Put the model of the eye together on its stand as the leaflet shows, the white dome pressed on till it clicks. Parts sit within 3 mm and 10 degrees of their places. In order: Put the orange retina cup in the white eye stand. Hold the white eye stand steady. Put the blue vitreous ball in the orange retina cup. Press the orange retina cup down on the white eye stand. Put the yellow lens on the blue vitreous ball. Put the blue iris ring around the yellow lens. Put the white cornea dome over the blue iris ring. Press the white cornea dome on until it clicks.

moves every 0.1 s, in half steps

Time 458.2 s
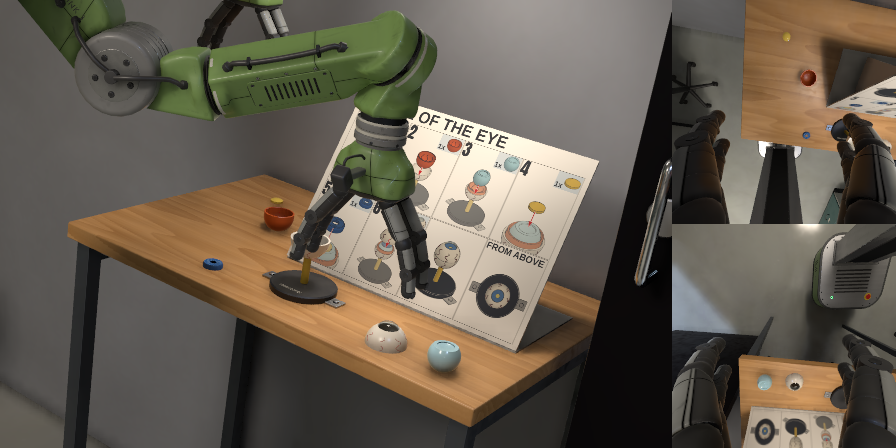C519 R524624559500600500413500549126t518426647i518574647m482574647r482426647e450579569 L477600704500600500587500451126t518574647i518426647m482426647r482574647e417552657

R498498499 L497498498
B502500495
B508500482
B515500465
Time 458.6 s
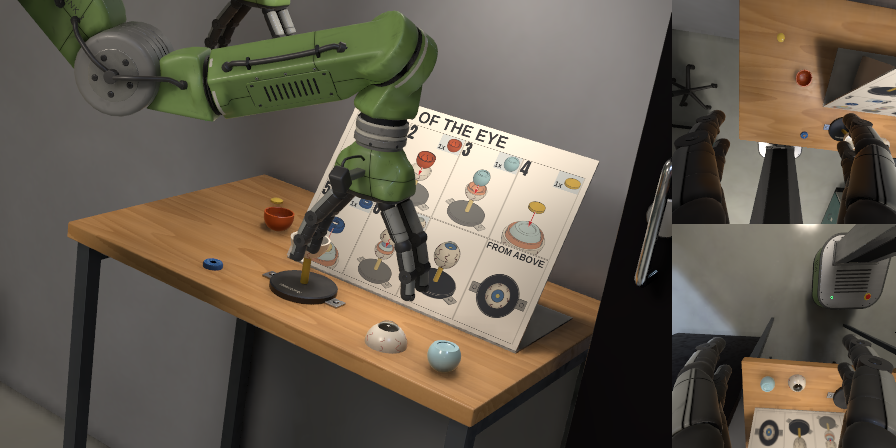C519 R524624556500600500415500552126t518426647i518574647m482574647r482426647e450579569 L482599702500600500586500448126t518574647i518426647m482426647r482574647e420552658

B521500450
B525500440
L503502504 B527499435
B527499436
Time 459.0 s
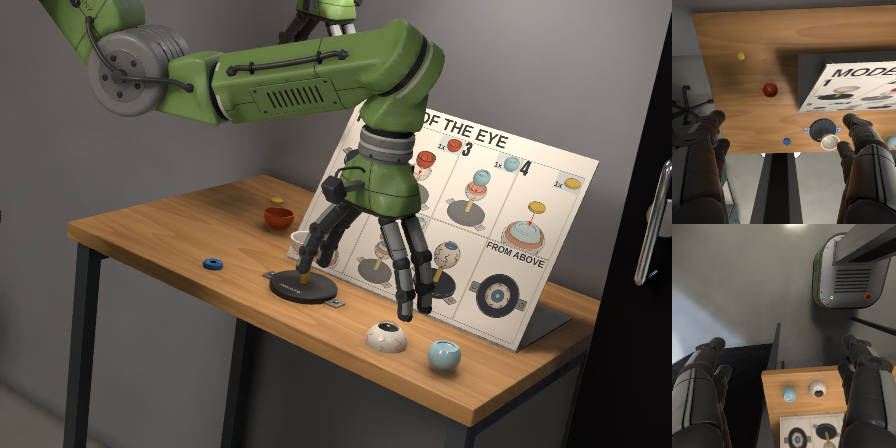C519 R525624543500600500425500567126t518426647i518574647m482574647r482426647e454579569 L510600695500600500575500433126t518574647i518426647m482426647r482574647e439552662

B524499442
B519500453
R493498496 B513500469
B506500486
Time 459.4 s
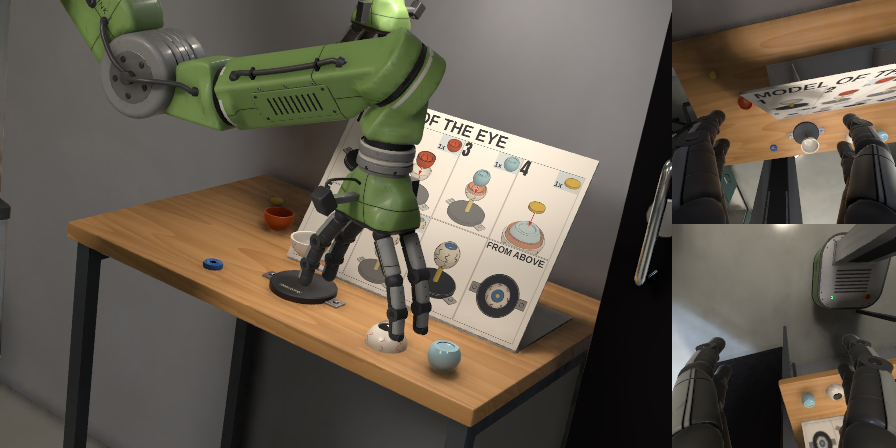C519 R524625534500600500434500575126t518426647i518574647m482574647r482426647e457579569 L528600686500600500566500425126t518574647i518426647m482426647r482574647e455552662

hold
hold
hold
hold
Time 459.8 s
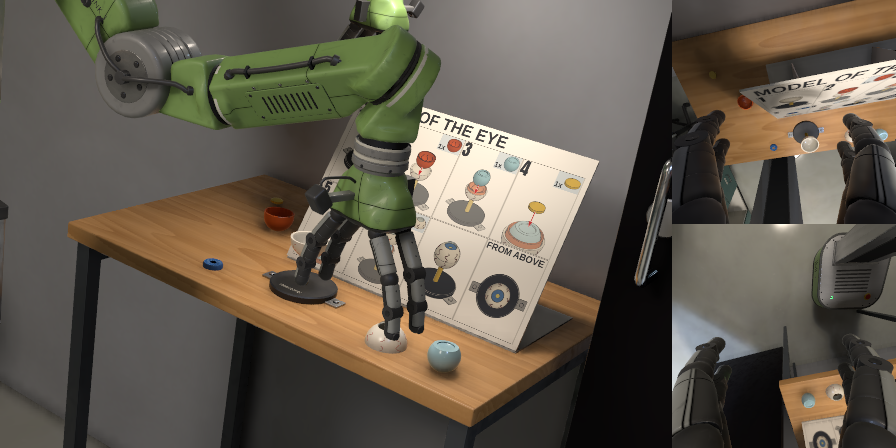C519 R523624534500600500434500575126t518426647i518574647m482574647r482426647e457579569 L527599686500600500566500425126t518574647i518426647m482426647r482574647e456552662

hold
hold
hold
hold
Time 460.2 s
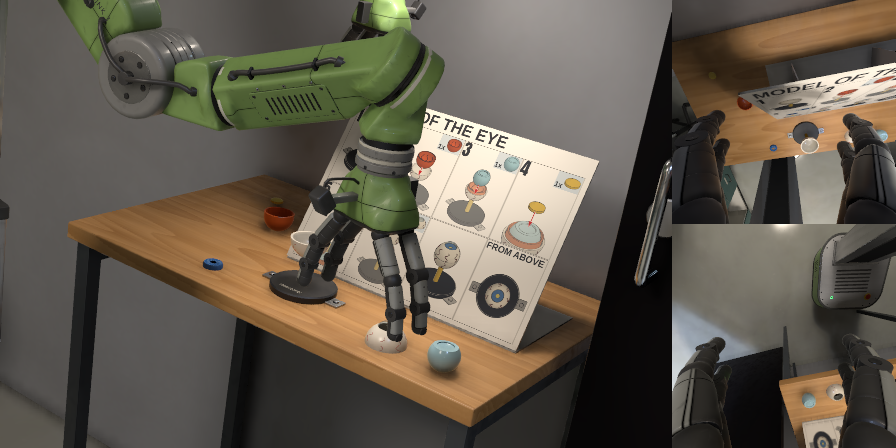C519 R524625534500600500434500575126t518426647i518574647m482574647r482426647e457579569 L528600686500600500566500425126t518574647i518426647m482426647r482574647e456552662

hold
R506502501500502500500t500505500i500495500m500495500r500505500 L487504504500502500500t500495500i500505500m500505500r500495500
R520508504500506500500t500510500i500490500m500490500r500510500 L480512508500504500500t500489500i500511500m500511500r500489500
R535514507500510500500t500511500i500489500m500489500r500511500 L469524514500508500500t500488500i500512500m500512500r500488500
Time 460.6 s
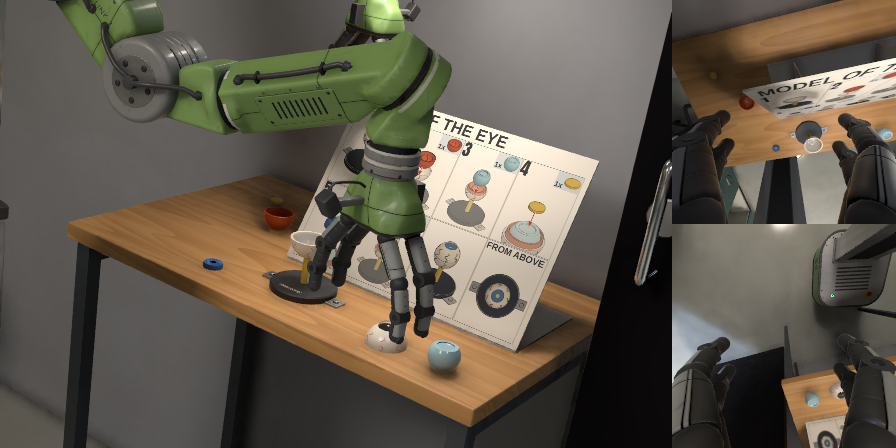C519 R527626534500600500436500577117t518434647i518566647m482566647r482434647e459579568 L525601687500600500564500423116t518566647i518434647m482434647r482566647e454553663

R549520512500514500500t500510500i500489500m500489500r500511500 L455534520500512500500t500490500i500511500m500511500r500489500
R560526518500520498500t500507500i500489500m500489500r500511500 L442546523500516500500t500493500i500511500m500511500r500489500
R568530526500524498500t500506500i500489500m500489500r500511500 L436552526500520500500t500495500i500511500m500511500r500489500
R571532534500528498500t500505500i500489500m500489500r500511500 L433554530500522500500t500495500i500511500m500511500r500489500
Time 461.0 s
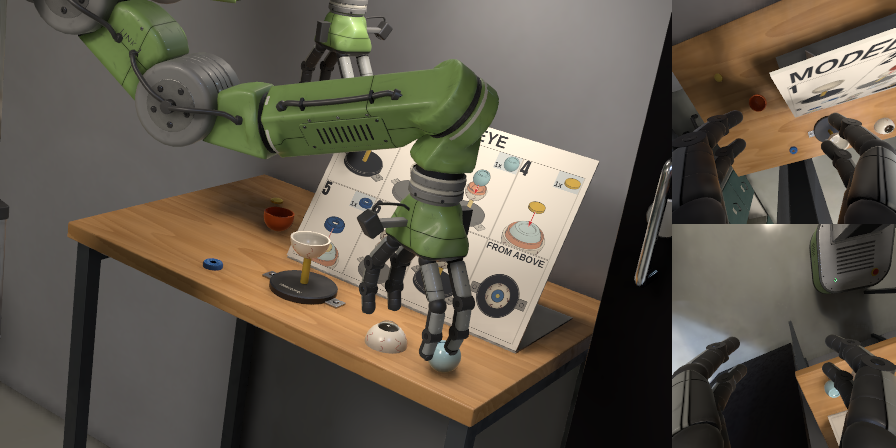C519 R541632539499600500449499586094t518443647i518553647m482553647r482447647e469584564 L513612693501600500553500415093t518556647i518447647m482447647r482553647e444562663

R568532540498530498500t500506500i500489500m500489500r500511500 L433556530500524500500t500494500i500511500m500511500r500489500
R561530551498530498500t500507500i500489500m500489500r500511500 L437560528500524502500t500493500i500511500m500511500r500489500
R555528562501530496500t500508500i500489500m500489500r500511500 L441564529500524502500t500492500i500511500m500511500r500489500
R541524571501530496500t500509500i500489500m500489500r500511500 L452570527500524500500t500491500i500505500m500505500r500495500
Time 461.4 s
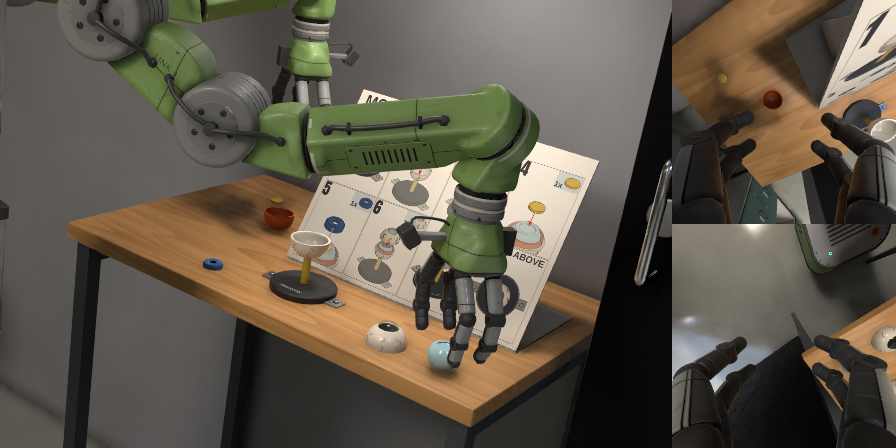C519 R555639551499600500470500595072t518452647i518540647m482540647r482460647e479588564 L501626699500600500537500407072t518548647i518460647m482460647r482540647e433570663

R529522579500530498500t500509500i500489500m500489500r500511500 L464576526500522500500t500491500i500504500m500504500r500496500
R518520585500530498500t500509500i500495500m500495500r500505500 L479574522500520500500t500491500
R509516587500530498500t500509500i500496500m500496500r500504500 L490570518500516500500t500499500i500509499m500509499r500491499
R501514588502530498500t500501499i500497499m500497499r500503499 L495556515502512500500t500488498i500523495m500523495r500477495
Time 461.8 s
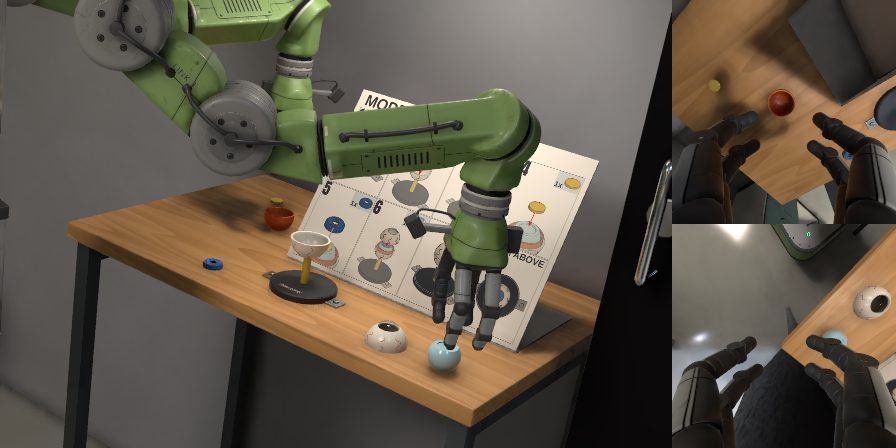C519 R559644569499600499493501600053t518463647i518533647m482533647r482467647e482591568 L497642704500600499524500403058t518540647i518466646m482466646r482534646e431576664

R497514585502528498500t500509498i500483496m500483496r500517496 L500542510502510498500t500497500i500503500m500503500r500497500
R496514581502524498500t500503500i500499500m500499500r500501500 L501526504500506498500t500499500i500493501m500493501r500507501
R494512572502520498500t500505501 L500514502
R495508558500516498500
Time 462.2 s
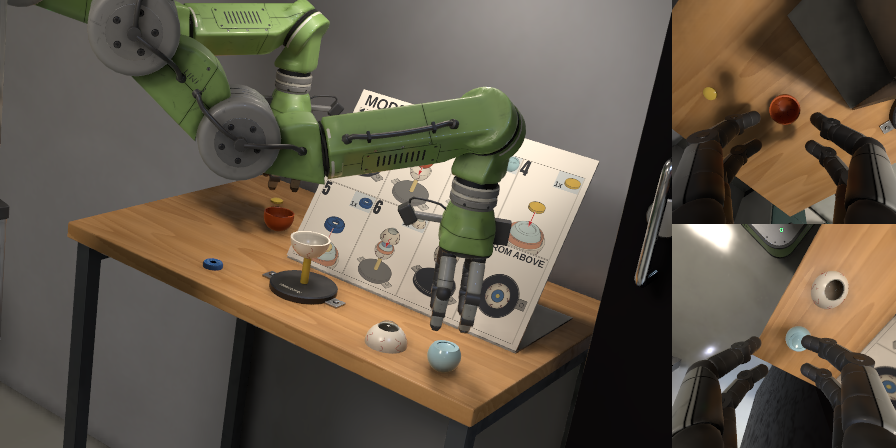C519 R558647586500600500510500599045t518468647i518529647m482529647r482471647e483593572 L498647705500600500520500402056t518537647i518465647m482465647r482535647e432578665

R495504544500512500500t500502500
R495502527502508500500 L498498500
R495502515
hold
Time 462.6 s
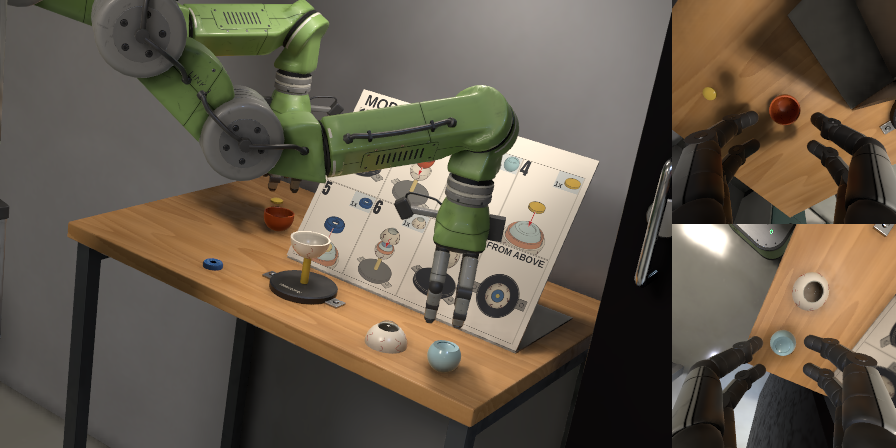C519 R558648592500600500515500599045t518469647i518531647m482531647r482469647e483594574 L498647705500600500520500402058t518537647i518463647m482463647r482537647e431579665

hold
hold
R498498500
hold
R496496499 L496498499
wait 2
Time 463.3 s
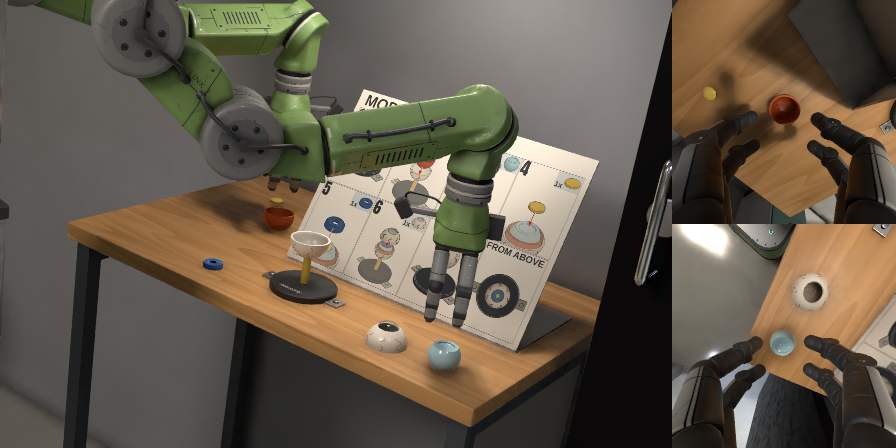C519 R558648592500600500515500599045t518469647i518531647m482531647r482469647e483594574 L497647705500600500520500402058t518537647i518463647m482463647r482537647e431579665

hold
L500508500t500499500i500502500m500502500r500498500
L504518501t500495499i500507499m500507499r500493499
L504532501t500498500i500502500m500502500r500498500
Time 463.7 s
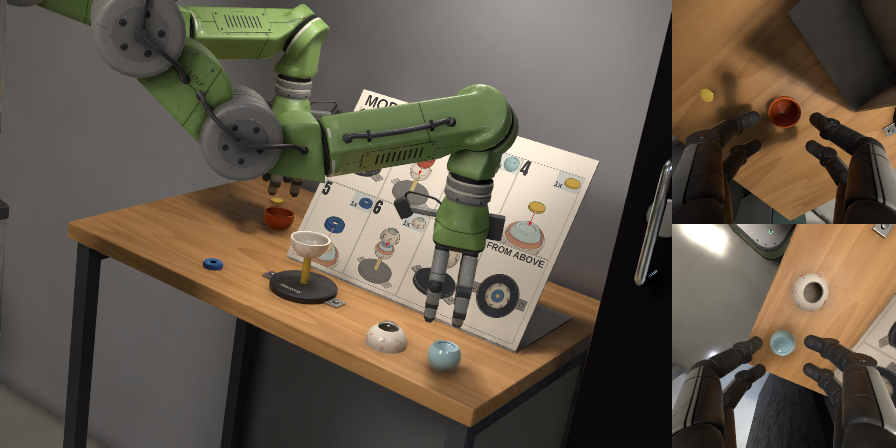C519 R558648592500600500515500599045t518469647i518531647m482531647r482469647e483594574 L498650705500600500520500402052t518534646i518467646m482467646r482533646e432579665

L504542499t500497500i500504500m500504500r500496500
L502542498t500499500i500499500m500499500r500501500
L500536500t500499500
L496528499i500499500m500499500r500501500
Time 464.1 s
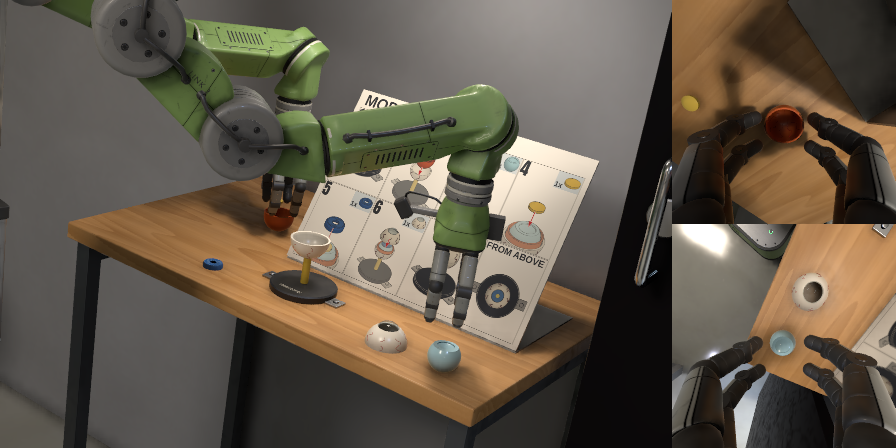C519 R558648592500600500515500599045t518469647i518531647m482531647r482469647e483594574 L499659705500600500520500402050t518533646i518467646m482467646r482533646e434581666

L496520499
L498514500
L498508500
L498504500
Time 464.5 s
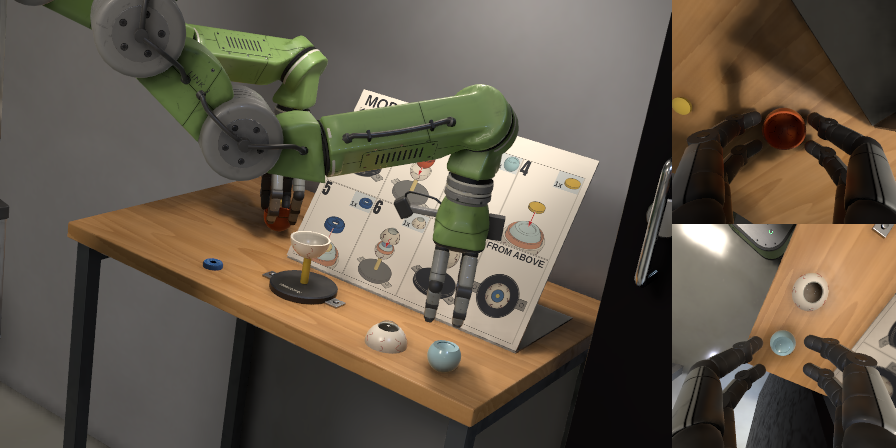C519 R558648592500600500515500599045t518469647i518531647m482531647r482469647e483594574 L499662705500600500520500402050t518533646i518467646m482467646r482533646e434582666

hold
hold
Lt500498500i500502500m500502500r500498500
Lt500495500i500505500m500505500r500495500
hold
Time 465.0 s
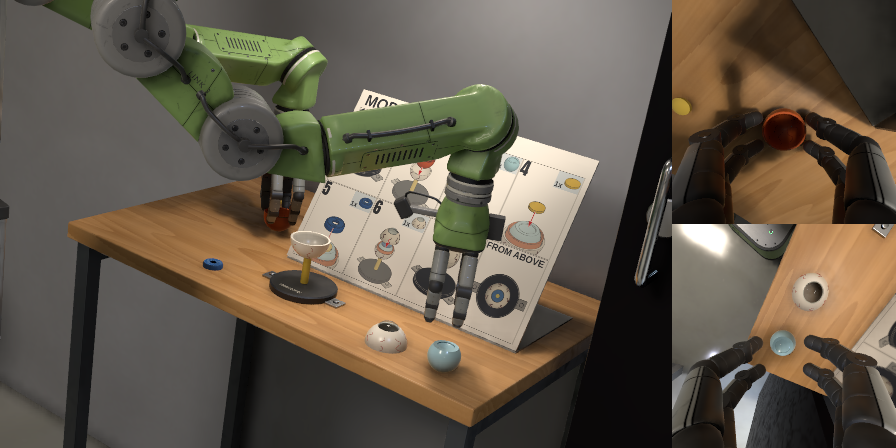C519 R558648592500600500515500599045t518469647i518531647m482531647r482469647e483594574 L499662705500600500520500402045t518530646i518469646m482469646r482531646e434582666

Lt500495500i500505500m500505500r500495500
Lt500495500i500505500m500505500r500495500
Lt500495500i500505500m500505500r500495500
Lt500501500i500505500m500505500r500495500
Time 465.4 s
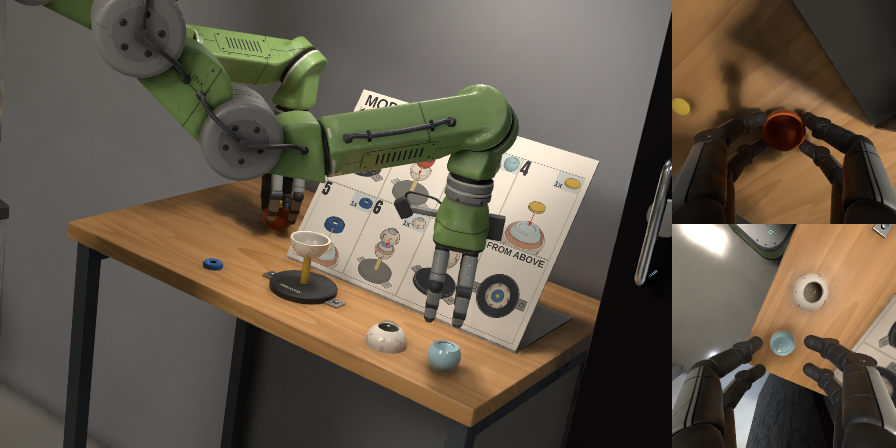C519 R558648592500600500515500599045t518469647i518531647m482531647r482469647e483594574 L499662705500600500520500402037t518526647i518473647m482473647r482526647e434582666

Lt500498499i500503499m500502499r500498499
Lt500494498i500507498m500507498r500493498
Lt500492498i500509497m500509497r500491497
Lr500491498
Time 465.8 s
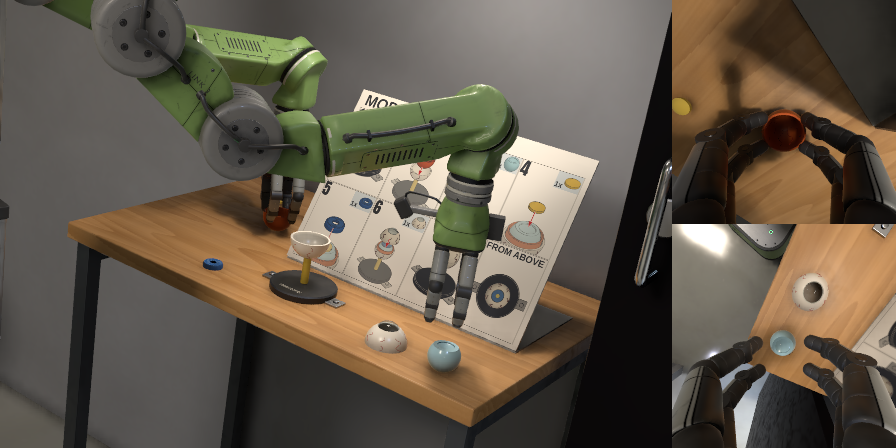C519 R558648592500600500515500599045t518469647i518531647m482531647r482469647e483594574 L499662705500600500520500402035t519525646i518474646m482475646r482525646e434582666

hold
Li500508498
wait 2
L498484500
L496468499
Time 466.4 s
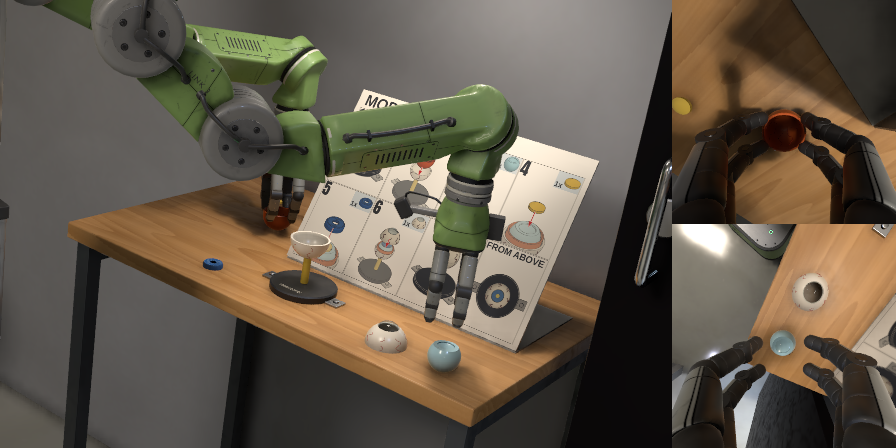C519 R558648592500600500515500599045t518469647i518531647m482531647r482469647e483594574 L499661705500600500520500402035t519525646i518475646m482475646r482525646e434582666

L489456492
L482448480
L474442464t500492498i500510497m500510497r500489497
L470440447500502502500t500491498i500512497m500512497r500488497
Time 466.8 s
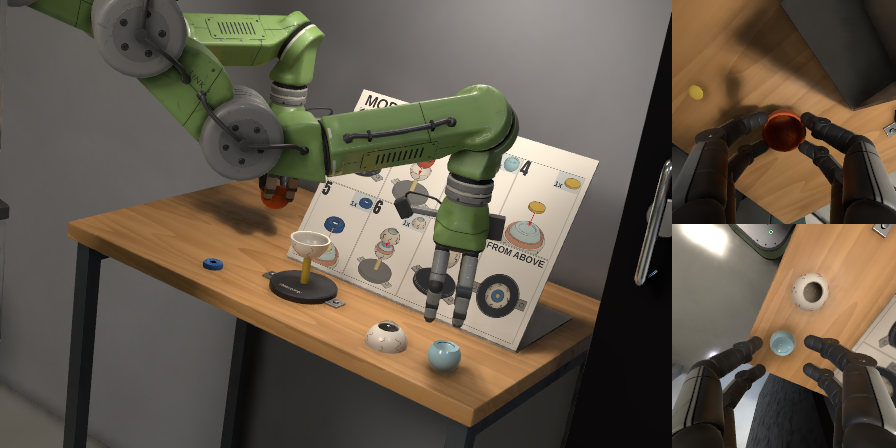C519 R558648592500600500515500599045t518469647i518531647m482531647r482469647e483594574 L496650701501600500520500402034t519525646i518475646m482475646r482525646e428581662

L478448428500504502500r500487497
L489458410500508502500
L500468398498514502500i500513497
L508476396498520502500
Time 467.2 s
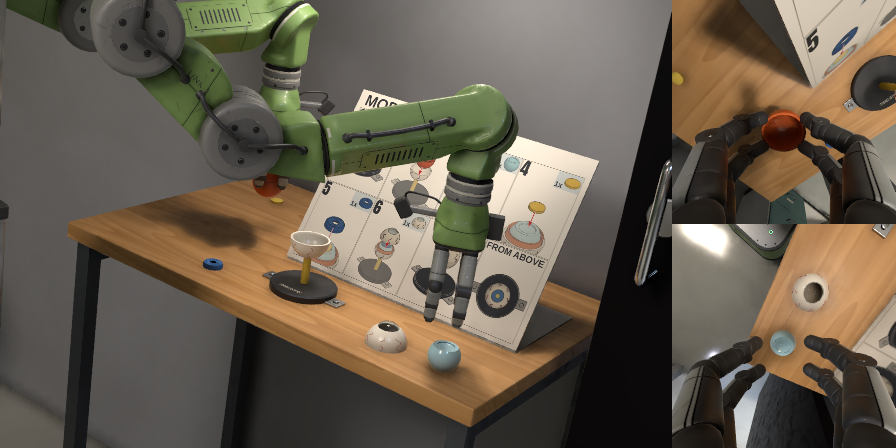C519 R558648592500600500515500599045t518469647i518531647m482531647r482469647e483594574 L493640682501600501514500401034t519524646i518475646m482475646r482524646e421581653

L515484395500522502500
L519488394498524500500
L521490396498524500500
L521490402498522500500
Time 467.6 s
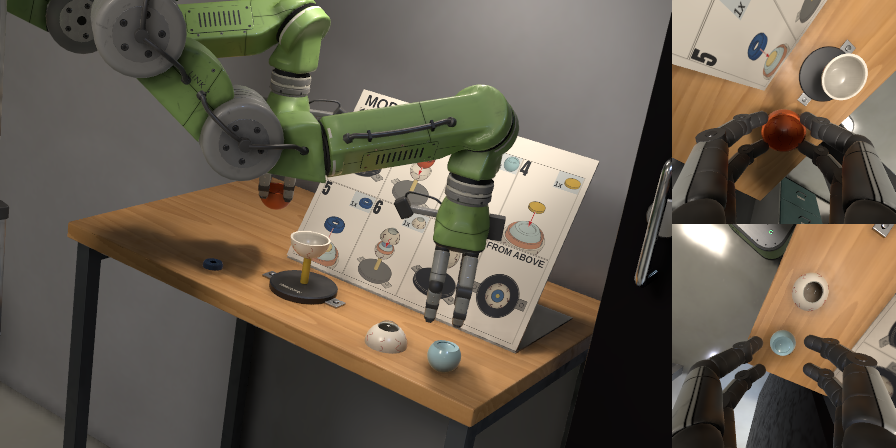C519 R558648592500600500515500599045t518469647i518531647m482531647r482469647e483594574 L498638660500600501496501400034t519525646i518475646m482475646r482525646e421580647

L518492418498518500500
L512494437498514500500
R498498502 L506496458498508500500t499493498i500510497m500510498r500490497
L503498476498504500500t499495499i500508498m500508499r500492498
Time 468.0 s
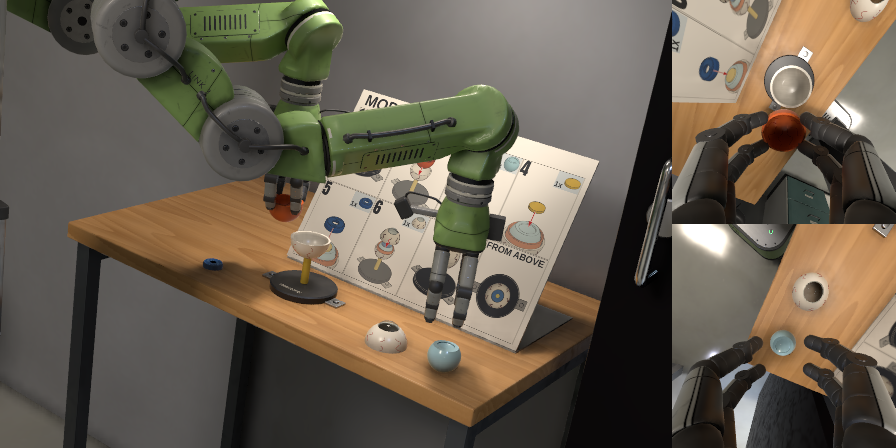C519 R558648592500600500515500599045t518469647i518531647m482531647r482469647e483594574 L501636645500600501486501401034t519525646i518475646m482475646r482525646e424579643

L500500490
Lm500509498
Lt500494498
hold
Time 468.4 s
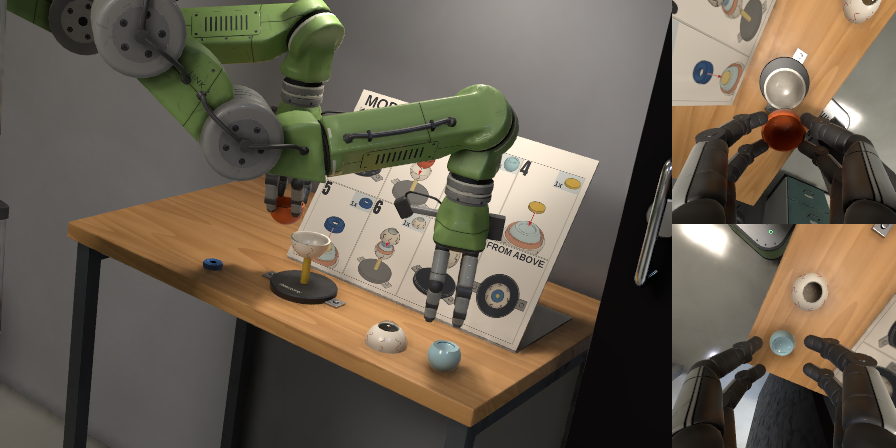C519 R558648592500600500515500599045t518469647i518531647m482531647r482469647e483594574 L502637644500600500485500401034t518525646i518474646m482474647r482525646e424579643

hold
hold
hold
L507500497
L519504496
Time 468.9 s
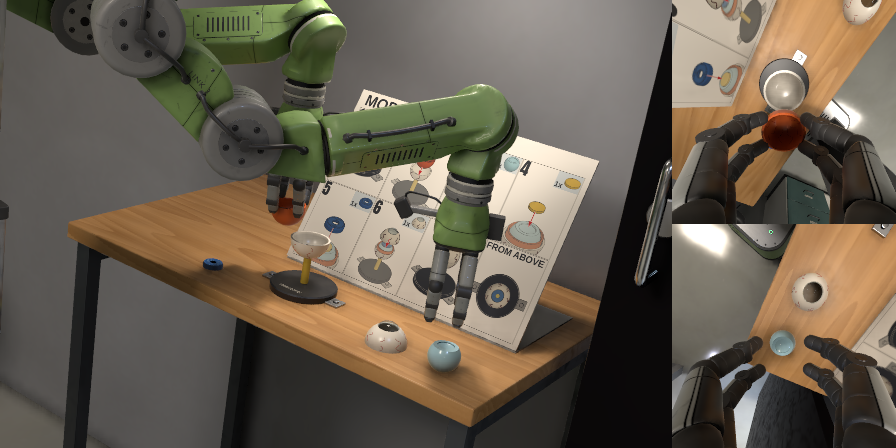C519 R558648592500600500515500599045t518469647i518531647m482531647r482469647e483594574 L503637644500600500485500401034t518525646i518474646m482474647r482525646e425579642

L534510494
L540514494
L534518494t500493498i500511497m500511497r500490497
L524520494t500492497i500512496m500512496r500488496
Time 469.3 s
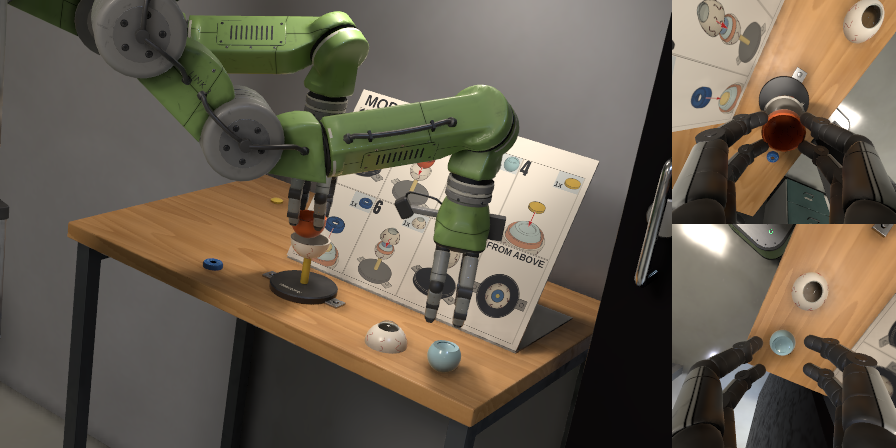C519 R558648592500600500515500599045t518469647i518531647m482531647r482469647e483594574 L511641642499600500485500401034t519525646i518475646m482475646r482525646e433579642

L511522498i500513496m500513496
L500522500
L496518501t500493498i500510497m500510497r500490497
L496512499t499495499i500508498m500508498r500492498
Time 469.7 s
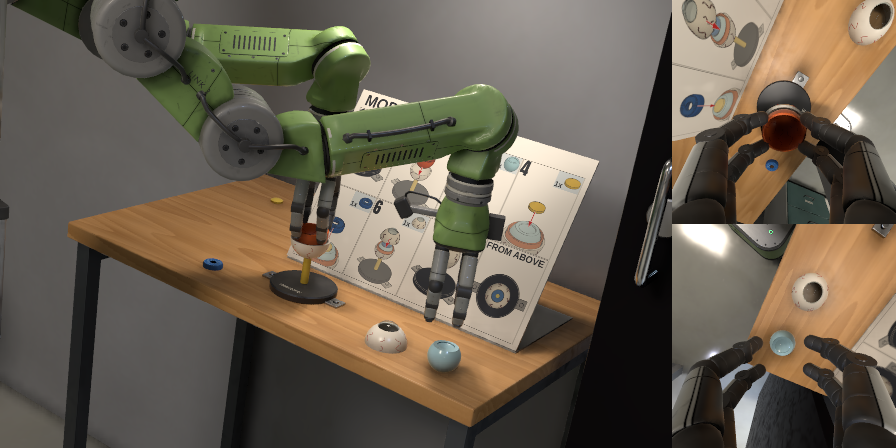C519 R558648592500600500515500599045t518469647i518531647m482531647r482469647e483594574 L512646642500600500485500401034t519525646i518475646m482475646r482525646e434580642

L498508500
L498506500
Lt500494499
Lt500493498i500509498m500509498r500490497
Lt500492498i500511497m500511497r500489497
Lt500491498i500512497m500512497r500487497
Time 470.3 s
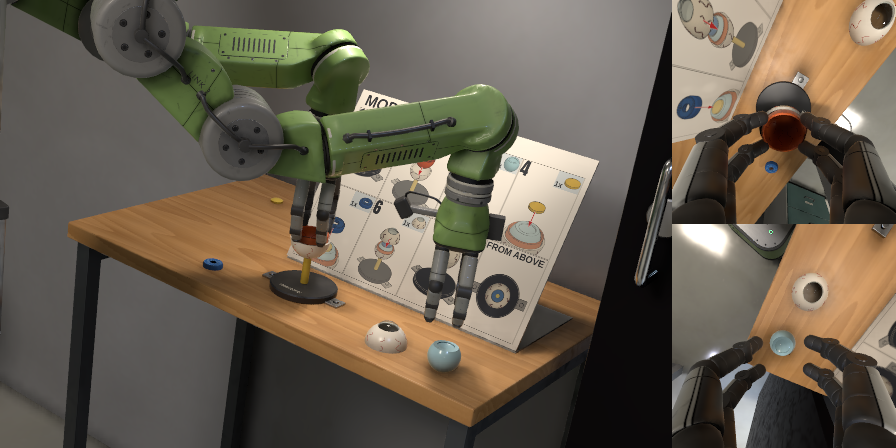C519 R558648592500600500515500599045t518469647i518531647m482531647r482469647e483594574 L512646642500600500485500401034t519525646i518475646m482475646r482525646e434581642

hold
hold
R502506498t500501500i500498500m500498500r500502500 L496500501t500496499i500506499m500506499r500494499
R507518497t500505499i500493498m500493498r500507498 L496498501t500501500i500501500m500501500r500501500
R507532495t500502500i500497500m500497500r500503500 Li500499500m500499500
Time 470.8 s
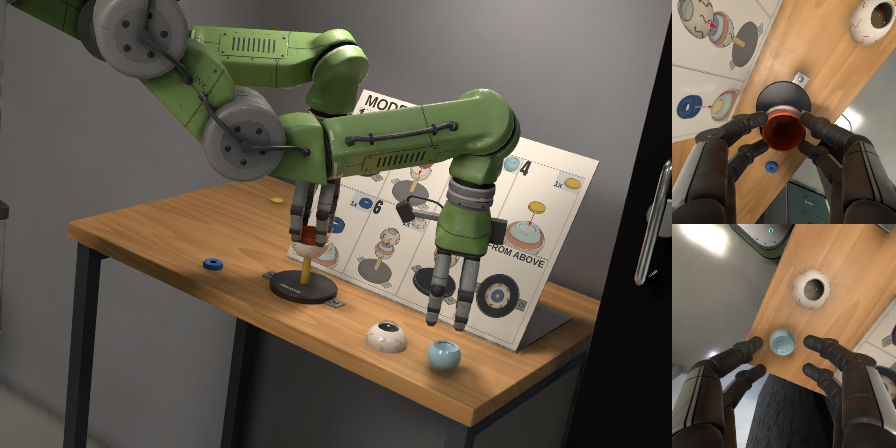C519 R559650591500600500515500599042t518471646i518529647m482529647r482471647e484594574 L512646642500600500485500401035t519525647i518474646m482474646r482525647e434581642

R505540495t500502499i500496499m500496499r500504499 L498498500t500502500i500498500m500498500r500502500
R502540498t500500501i500501501m500501501r500499501 Lt500502500i500498500m500498500r500501500
R498536500 L498496500t500503500i500497500m500497500r500502500
R496528499 L498486502t500504500i500495500m500495500r500505500
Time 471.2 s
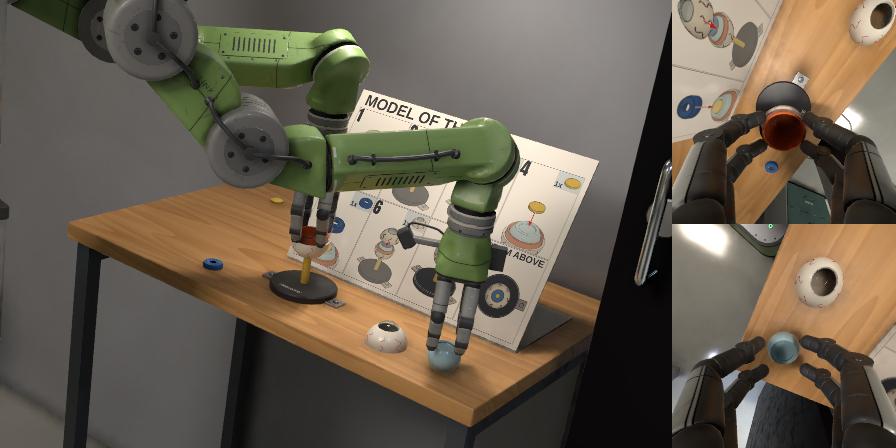C519 R560659591499600500515500599038t518472647i518527647m482527647r482473647e485596574 L512646642500600500485500401040t519528647i518472647m482472646r482528647e434580642

R496520499 L495474503i500496500r500504500
R498514500 L494466511500498500500r500503500
R498508500t500504500i500497500m500497500r500503500 L493462525500496500500
Rt500506500i500495500m500495500r500505500 L489458547500494500500
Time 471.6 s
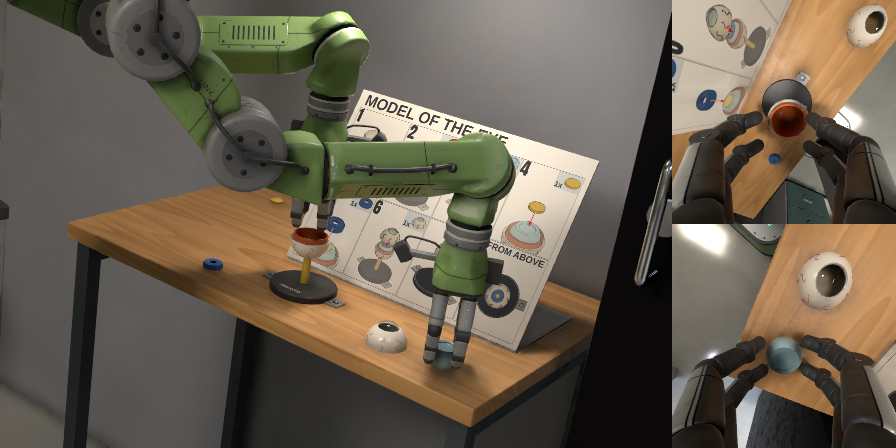C519 R560662591500600500515500599038t518473647i518527647m482527647r482473647e485597574 L511639645501600500486500401047t519531647i518468647m482468646r482531647e434578643

R498500502t500506500i500495500m500495500r500505500 L483454566500490500500
Rt500506500i500495500m500495500r500505500 L482456582500488500500
Rt500506500i500495500m500495500r500505500 L480464590500486500500
Rt500506500i500495500m500499500r500502500 L479474596500486500500
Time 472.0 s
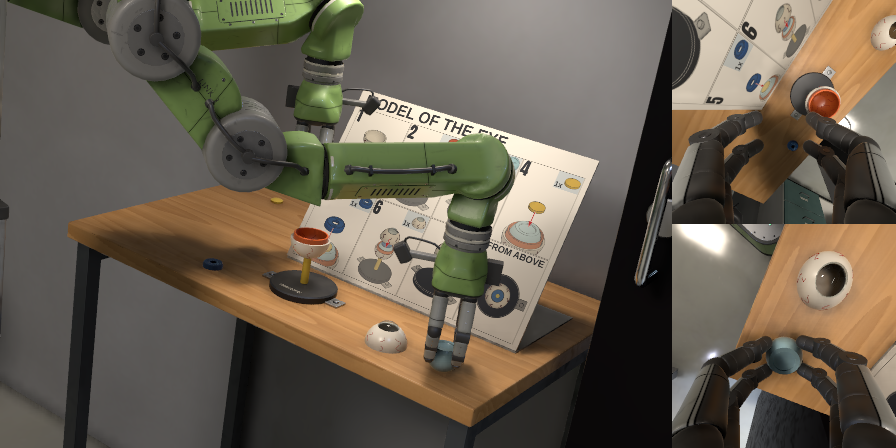C519 R560663591500600500515500599025t518481647i518521647m482522647r482478647e485597574 L508630662502600500495500400047t519531647i518468647m482468646r482532647e431575649

Rt500501500i500494500r500500499 L477486595502486500500
Rt500504498i500495498m500493498r500506498 L477496597502484500500
Rt500505498i500495498m500491498r500507498 L479504598502484500500
Rm500492498 L479510598500484500500
